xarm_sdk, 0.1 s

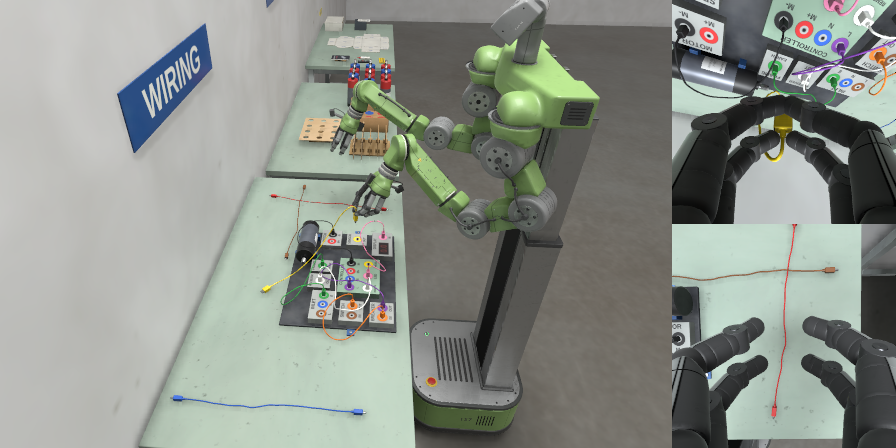R 569 -339 1068, 41 0 -91, 0 -100 0, 30, tips 18 -23 147, 18 23 146, -18 23 147, -18 -23 147. L 460 71 1046, 48 18 -86, -36 93 0, 0, tips 18 5 141, 18 -4 142, -18 -11 147, -18 10 147. Base. Camera 442 1339 1925, 6 -80 -59, -100 -8 0
right.set_servo_cartesian([568.6, -338.6, 1067.6, -179.8, -24.1, -0.2])
right.set_gripper_position(205)
right.move_thumb(18.4, -23.2, 146.6)
right.move_index(18.4, 23.2, 146.4)
right.move_middle(-18.4, 23.1, 146.7)
right.move_ring(-18.4, -22.8, 146.5)
left.set_servo_cartesian([460.1, 71.4, 1046.2, -179.8, 31.0, -159.0])
left.set_gripper_position(0)
left.move_thumb(18.4, 5.1, 141.1)
left.move_index(18.4, -4.0, 141.9)
left.move_middle(-18.4, -10.8, 146.9)
left.move_ring(-18.4, 9.7, 146.8)
base.move(0.0, 0.0, 0.0)

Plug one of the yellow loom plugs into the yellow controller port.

right.set_servo_cartesian([568.6, -338.4, 1067.8, -179.9, -24.1, -0.2])
right.set_gripper_position(202)
right.move_thumb(18.4, -22.5, 146.5)
right.move_index(18.4, 23.3, 146.4)
right.move_middle(-18.4, 22.6, 146.6)
right.move_ring(-18.4, -23.4, 146.5)
left.set_servo_cartesian([430.9, 76.9, 989.4, -179.9, 28.4, -170.0])
left.move_thumb(18.4, -16.9, 126.1)
left.move_index(18.4, 28.0, 116.9)
left.move_middle(-18.4, 33.2, 112.9)
left.move_ring(-18.4, -34.2, 112.8)
base.move(0.1, 0.0, 0.0)
